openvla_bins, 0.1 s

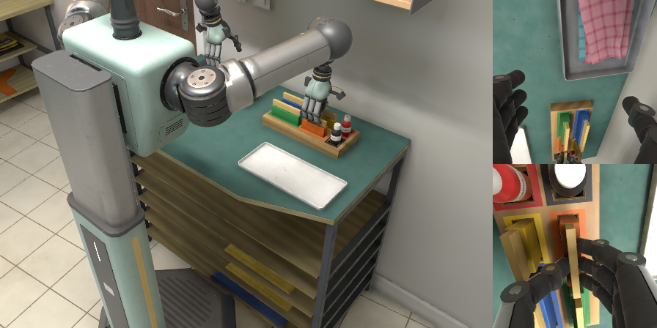R 234 -158 1625, -5 81 58, -65 42 -64, 3, tips 0 -12 144, 23 9 146, 0 8 146, -23 8 146. L -68 -382 1730, 27 67 69, 61 -67 42, 110, tips 0 65 145, 23 -62 147, 0 -63 146, -23 -63 147. Base. Camera 1016, -1 -77 -64

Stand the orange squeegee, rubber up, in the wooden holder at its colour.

128 128 128 128 128 128 7 128 125 129 128 130 128 128 130 128 128 130 128 128 128 128 128 128 128 223 128 128 128 128 128 128 128 128 128 128 128 128 128 128 128
